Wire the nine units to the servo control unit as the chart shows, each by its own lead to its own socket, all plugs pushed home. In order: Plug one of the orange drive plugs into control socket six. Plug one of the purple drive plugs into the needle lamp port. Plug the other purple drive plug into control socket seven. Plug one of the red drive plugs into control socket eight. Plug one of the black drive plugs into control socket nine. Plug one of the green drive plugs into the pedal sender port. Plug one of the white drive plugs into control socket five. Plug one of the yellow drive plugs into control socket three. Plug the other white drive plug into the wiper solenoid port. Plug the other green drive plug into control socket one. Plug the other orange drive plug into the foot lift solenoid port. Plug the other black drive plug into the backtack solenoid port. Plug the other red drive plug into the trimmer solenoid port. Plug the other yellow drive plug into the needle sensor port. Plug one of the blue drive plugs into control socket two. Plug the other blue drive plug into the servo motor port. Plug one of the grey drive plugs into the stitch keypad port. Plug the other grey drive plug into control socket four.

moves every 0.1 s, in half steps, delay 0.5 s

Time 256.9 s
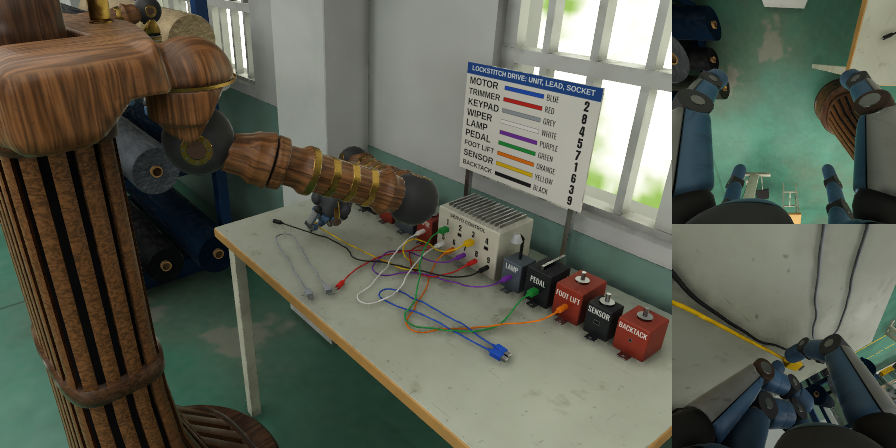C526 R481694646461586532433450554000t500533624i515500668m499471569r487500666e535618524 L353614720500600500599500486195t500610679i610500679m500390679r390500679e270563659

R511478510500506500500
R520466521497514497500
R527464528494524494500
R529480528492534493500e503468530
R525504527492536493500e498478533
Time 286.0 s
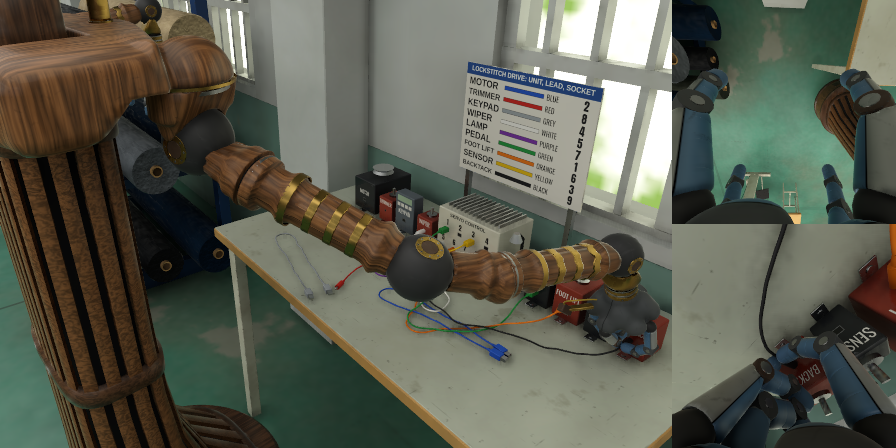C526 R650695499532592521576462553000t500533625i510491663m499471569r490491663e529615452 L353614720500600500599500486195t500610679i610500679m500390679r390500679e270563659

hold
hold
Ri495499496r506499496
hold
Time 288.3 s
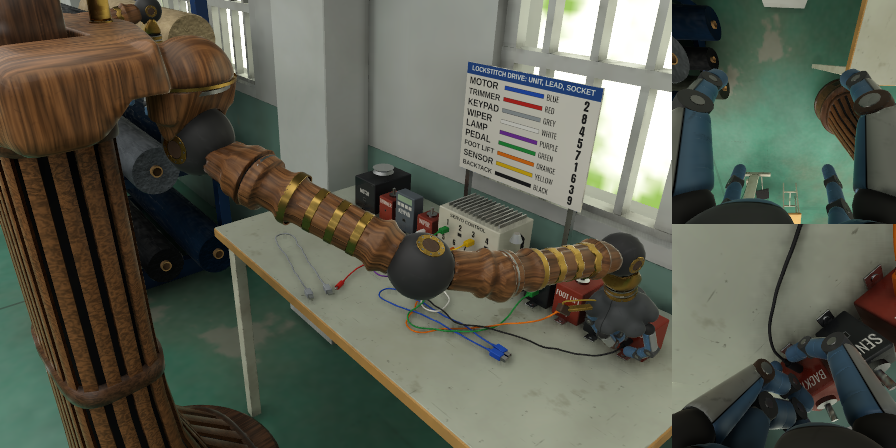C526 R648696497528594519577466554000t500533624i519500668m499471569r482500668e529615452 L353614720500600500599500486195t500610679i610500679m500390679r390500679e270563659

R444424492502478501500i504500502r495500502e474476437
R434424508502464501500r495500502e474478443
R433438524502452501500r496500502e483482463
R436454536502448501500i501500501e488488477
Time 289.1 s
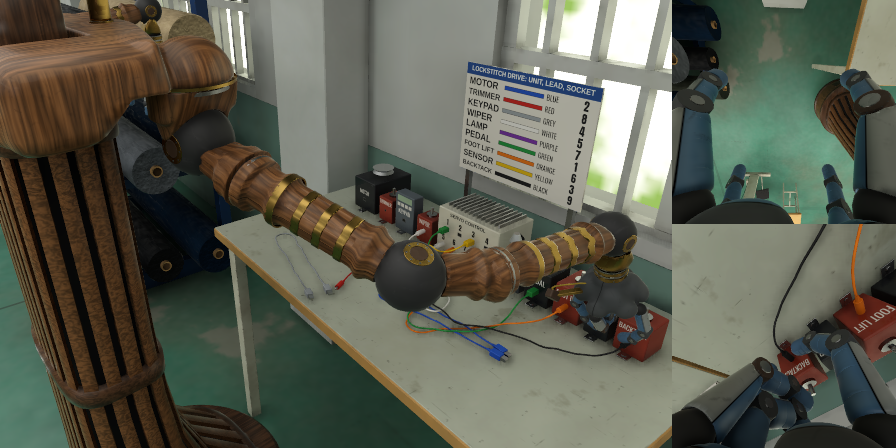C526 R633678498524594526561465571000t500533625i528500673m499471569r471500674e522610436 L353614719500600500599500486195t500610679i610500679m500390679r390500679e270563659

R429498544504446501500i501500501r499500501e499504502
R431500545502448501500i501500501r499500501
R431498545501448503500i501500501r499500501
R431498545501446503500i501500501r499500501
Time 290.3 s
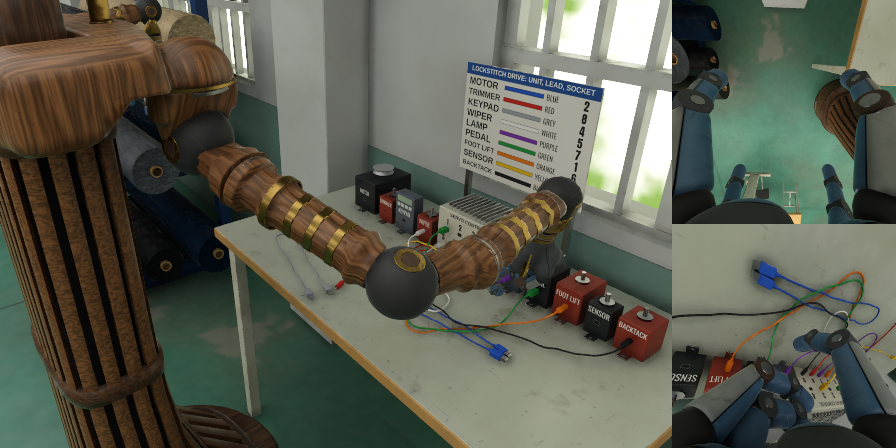C526 R589672526486593534463464585000t500533625i532500676m499471569r466500678e521610434 L354614720500600500599500486195t500610679i610500679m500390679r390500679e270563659

R429498544501448503500i501500501
R431498545501448503500
R431500545499450502500
R429500544499450502500e528494551
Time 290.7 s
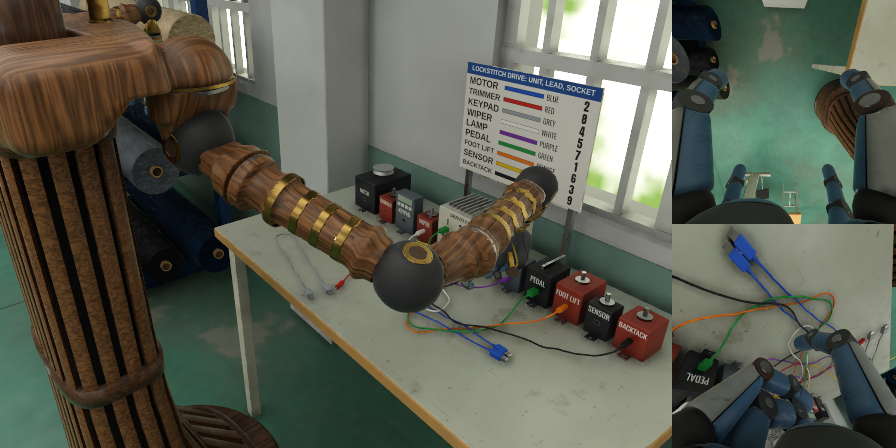C526 R574672535473593526433463564000t500533625i533500678m499471569r465500679e524610440 L353614720500600500599500486195t500610679i610500679m500390679r390500679e270563659

R429498544501448503500e529490554
R429498544501448503500e528492557
R429498544499450502500e526496561
R431498545499450502500e526494568
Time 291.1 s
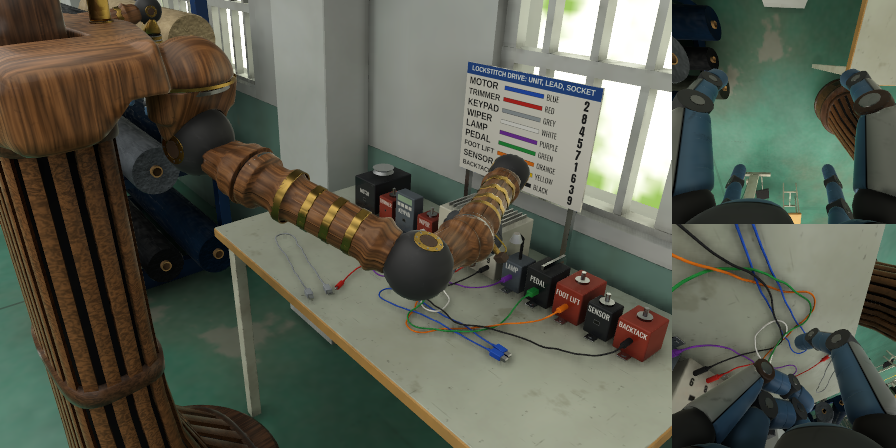C526 R556672546464592512412462529000t500533625i535500679m499471569r465500679e529610448 L353614720500600500599500486195t500610679i610500679m500390679r390500679e270563659

R429500544499450502500e530474569
R429500544499450502500e533460574
R429498544499448502500e528470576
R429500544501448503500e519488582
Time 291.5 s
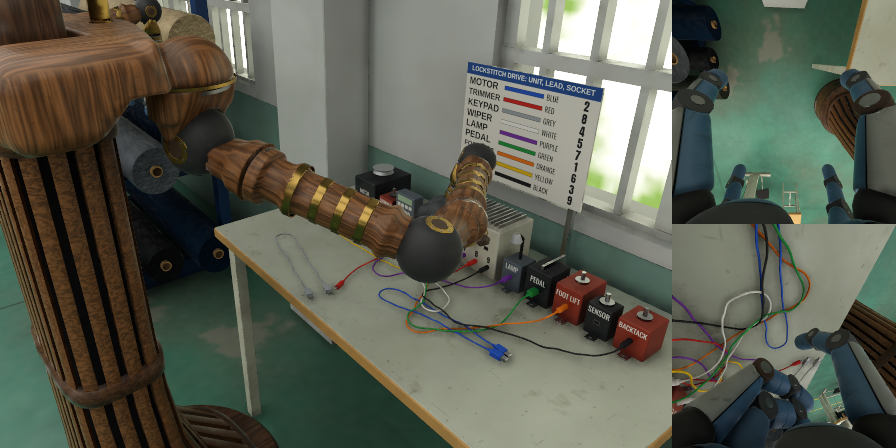C526 R543672555461592499408461497000t500533625i535500679m499471569r465500679e535608459 L353614720500600500599500486195t500610679i610500679m500390679r390500679e270563659

R427504543499450502500e520474588
R427510543499450502500e518464599
R427518543499450502500e509482600
R429530542499452502500e499510594
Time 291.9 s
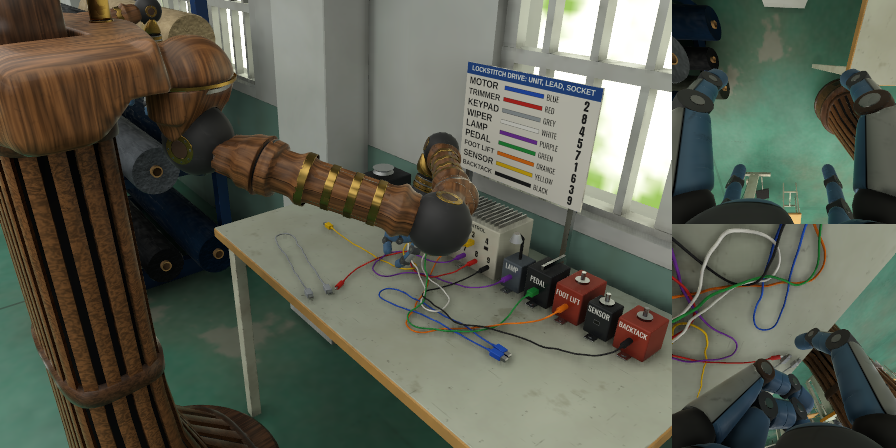C526 R528673565464592483416460463000t500533624i535500679m499471569r465500679e541602475 L353614720500600500599500486195t500610679i610500679m500390679r390500679e270563659

R435540538502456501500e492520590
R455548523502470501500e490524562
R478548510502486501500e490524537
R493536502502494501500e493520515
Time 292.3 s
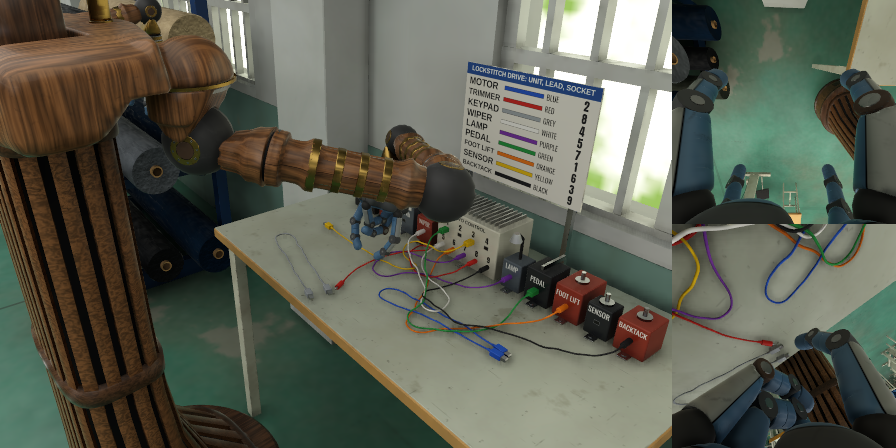C526 R510675576474591468441458431000t500533625i535500679m499471569r465500679e545597496 L353614720500600500599500486195t500610679i610500679m500390679r390500679e270563659

R499522497
R499510496
hold
hold
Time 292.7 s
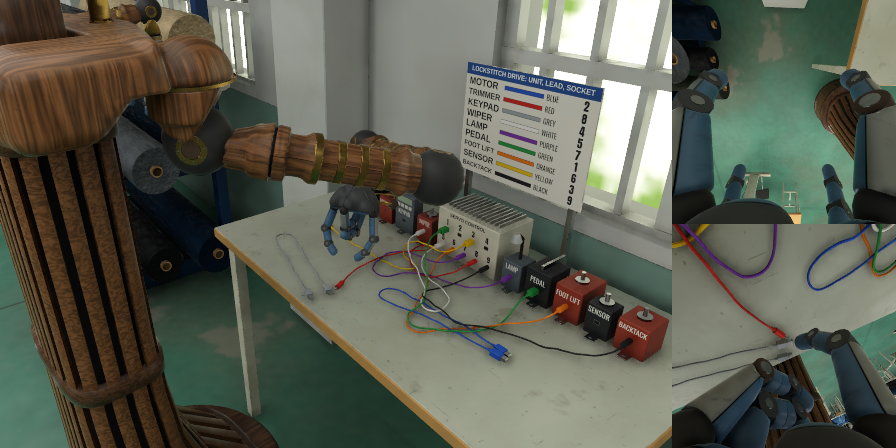C526 R500685582481591462459458419000t500533624i535500679m499471569r465500679e543601510 L353614720500600500599500486195t500610679i610500679m500390679r390500679e270563659

hold
hold
hold
hold
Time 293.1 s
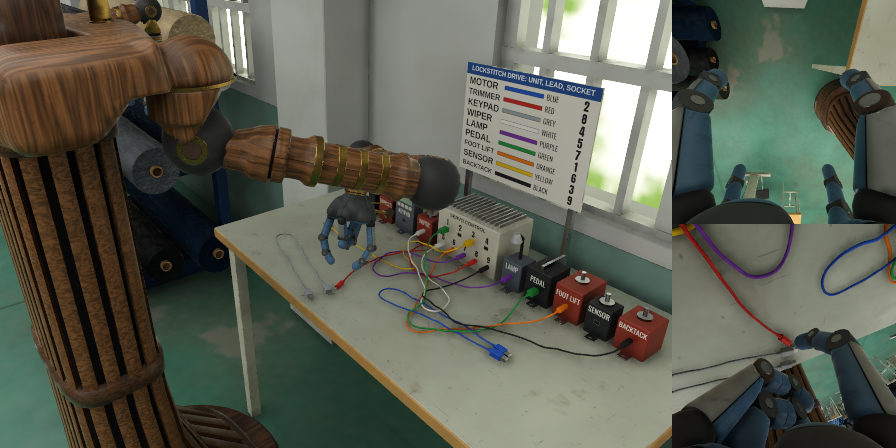C526 R500688582482591463460458419000t500533625i535500679m499471569r465500679e543603510 L353614720500600500599500486195t500610679i610500679m500390679r390500679e270563659

hold
R499500496
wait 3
R501512496500506500500
R502526494500510500500
R502538494500512500500
R501542496500510500500
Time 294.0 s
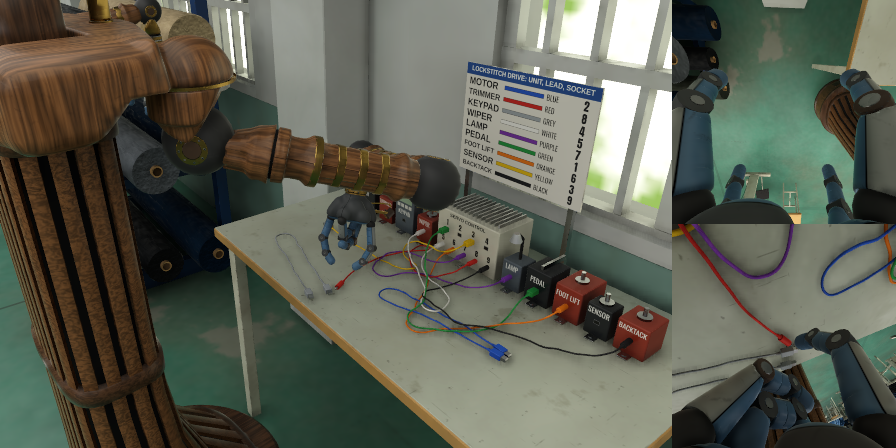C526 R500688582482591463460458419000t500533625i535500679m499471569r465500679e543603510 L353614720500600500599500486195t500610679i610500679m500390679r390500679e270563659

R501534496
R501520496
R499510497
hold
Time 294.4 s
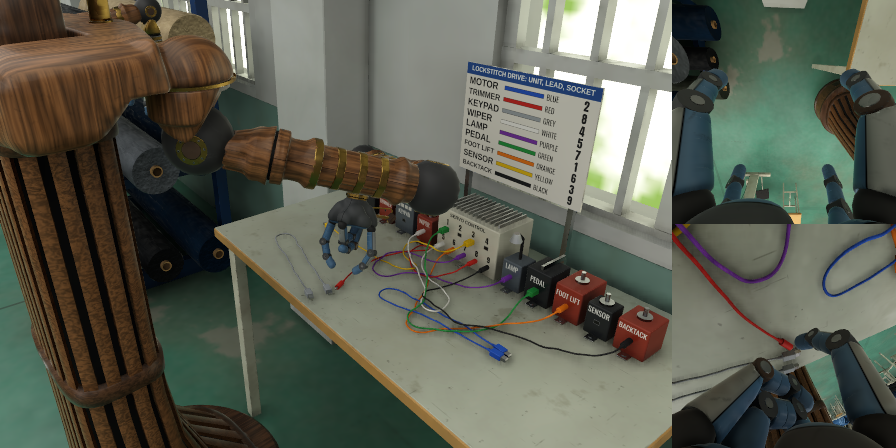C526 R500693581479591464455458421000t500533625i535500679m499471569r465500679e542607508 L353614720500600500599500486195t500610679i610500679m500390679r390500679e270563659

hold
R501498498
hold
hold
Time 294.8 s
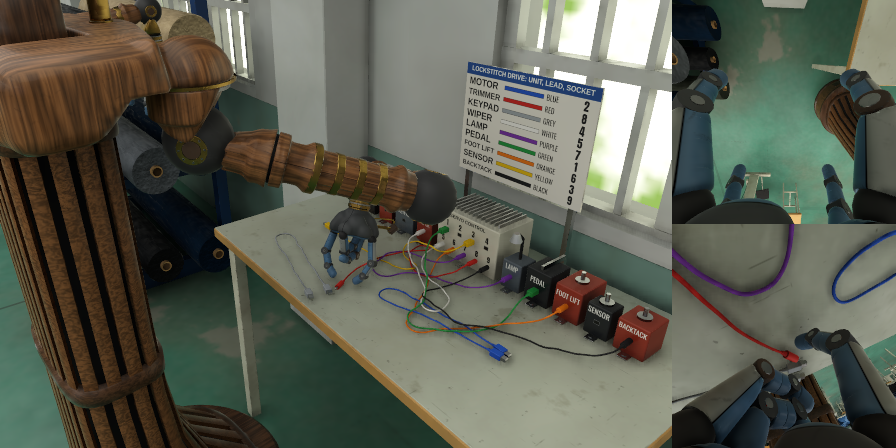C526 R501699581478591464453458422000t500533625i535500679m499471569r465500679e541610508 L353614720500600500599500486195t500610679i610500679m500390679r390500679e270563659

hold
Ri499500500r501500500
Ri498500499r502500499
hold
Ri498500499r502500499
Ri498500499r502500499
Ri498500499r502500499
Ri498500499r502500499
Ri498500499r502500499
Ri498500499r502500499
Ri498500499r502500499
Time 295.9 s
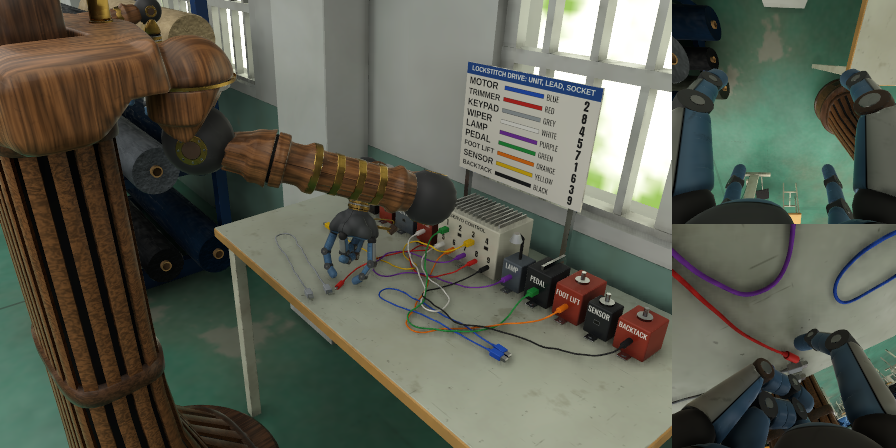C526 R501699581479591464453458422000t500533625i531500677m499471569r469500677e541610508 L353614720500600500599500486195t500610679i610500679m500390679r390500679e270563659

Ri498500499r502500499
Ri498500499r502500499
R499502497i483500491r517500491
R496518494i483500491r517500491e497506501
R495534490502500501500i484500491r516500491e496512499
R496526492i485500489r515500489
Ri485500489r515500489
R499504496i486499488r514498488
Ri486498488r514498488
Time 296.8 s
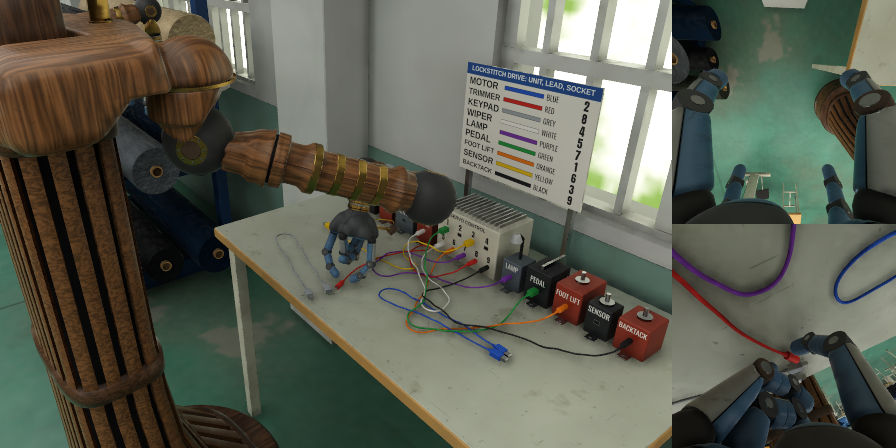C526 R500702581478591464453458422000t500533625i515500669m499471569r485500669e541611508 L353614720500600500599500486195t500610679i610500679m500390679r390500679e270563659

R499496497
R499488497
R501474498
R501462498497500501500
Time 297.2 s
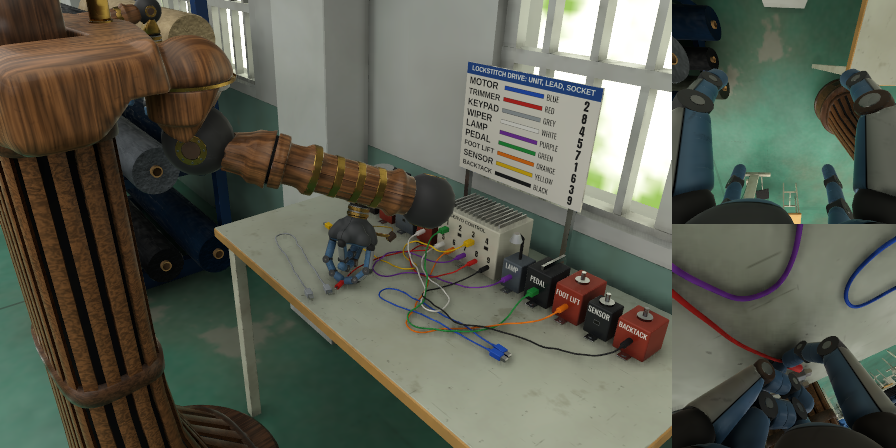C526 R500704580478591464453458422000t500533624i509501664m499471569r491501664e540612508 L353614720500600500599500486195t500610679i610500679m500390679r390500679e270563659

R501454498490500505500
R498452499484500510500
R500450500484500511500e503474535
R501452498484500510500e505464537
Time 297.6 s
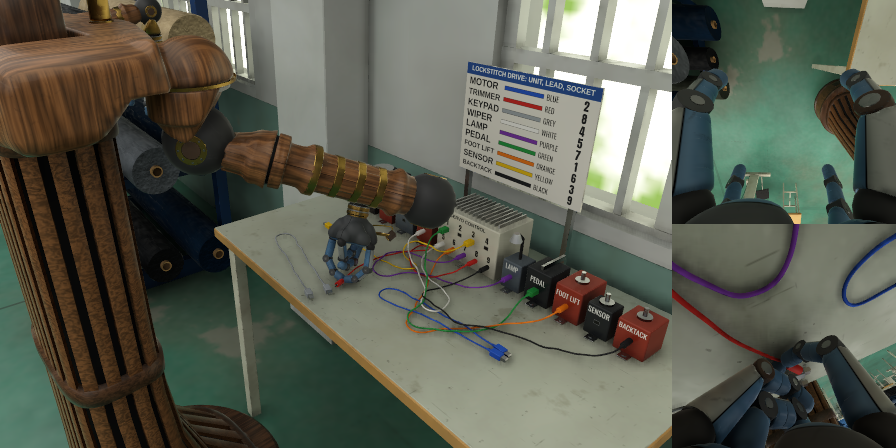C526 R500701580478591465453459422000t500533625i509499663m499471569r491499663e541611507 L353614720500600500599500486195t500610679i610500679m500390679r390500679e270563659

R501462498487500506500e505460535
R499476497490500505500e503468528
Re501484517
R501496496
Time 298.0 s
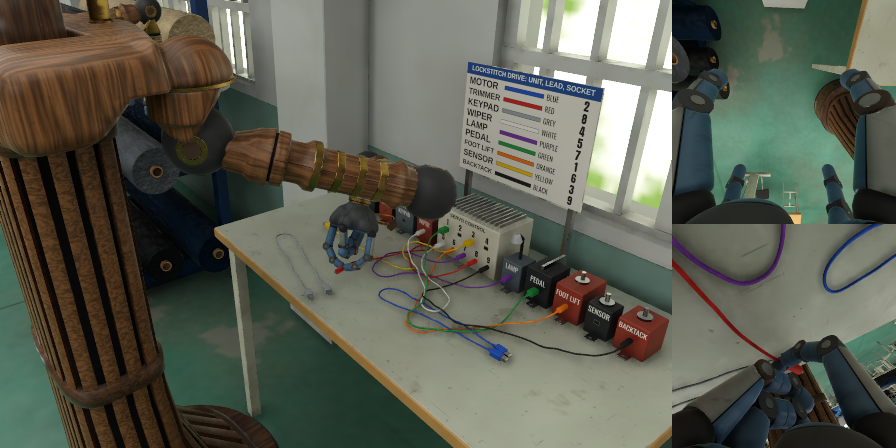C526 R500689580473585455456448427000t500533624i509499663m499471569r491499663e542606511 L353614720500600500599500486195t500610679i610500679m500390679r390500679e270563659

hold
hold
R501492509500508500500
R504484520502516501500
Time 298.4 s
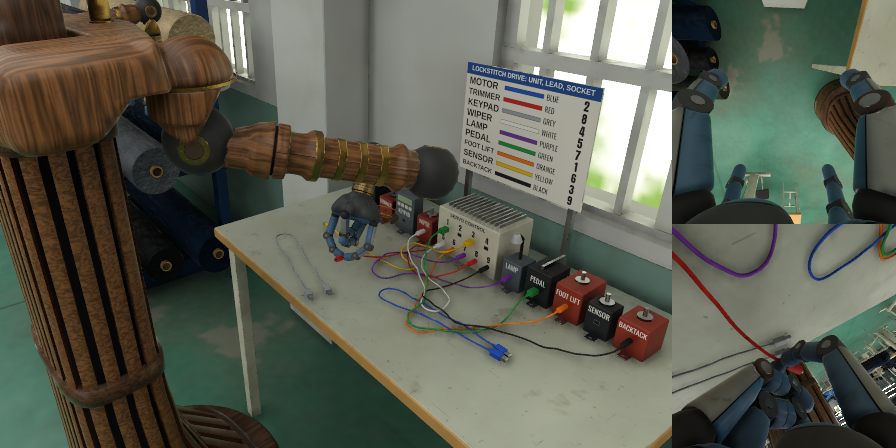C526 R499685580470582451458442430000t500533625i509499663m499471569r491499663e543599516 L353614720500600500599500486195t500610679i610500679m500390679r390500679e270563659

R507472536503530499500
R510466547503544497500e503490499
R510468545503550497500
R510474541503552499500
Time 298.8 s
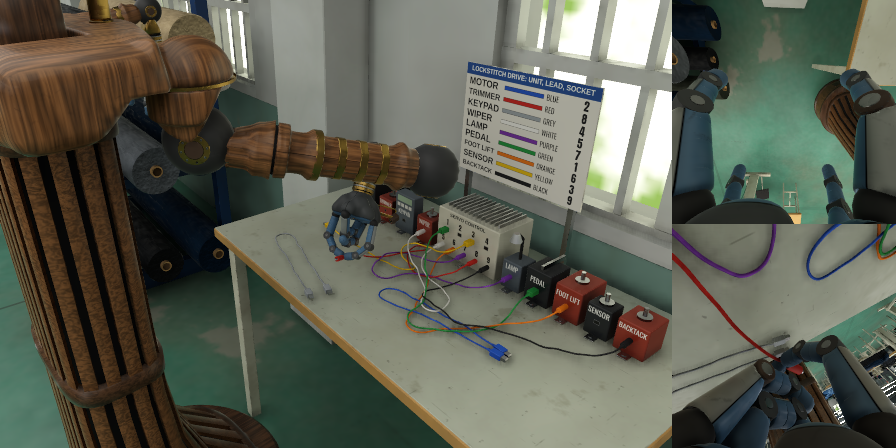C526 R500684581469582451456442431000t500533624i509499663m499471569r491499663e543599516 L353614720500600500599500486195t500610679i610500679m500390679r390500679e270563659

R509480537503550499500
R508484534503550497500e504500476
R507486532503550497500e504498468
R505488529503550497500e503502465
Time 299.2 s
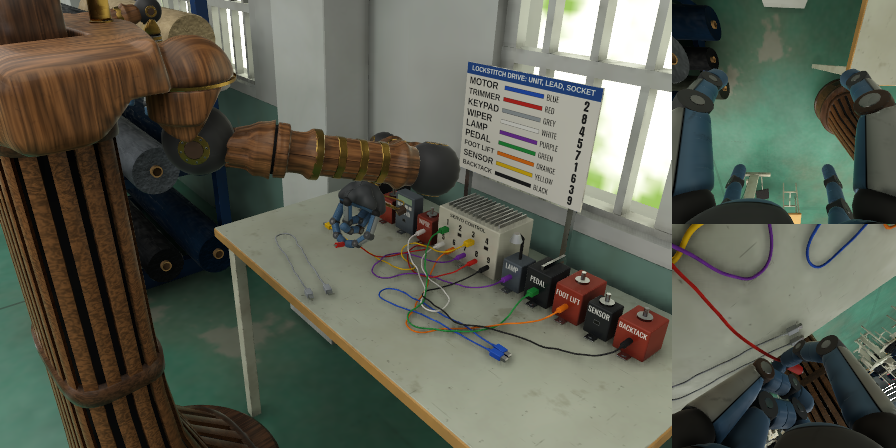C526 R501678592457583465434445449000t500533624i509499663m499471569r491499663e543598515 L353614720500600500599500486195t500610679i610500679m500390679r390500679e270563659

R506490527503552497500e502504467
R505492525501550496500
R505494523501550496500
R503494524501550496500
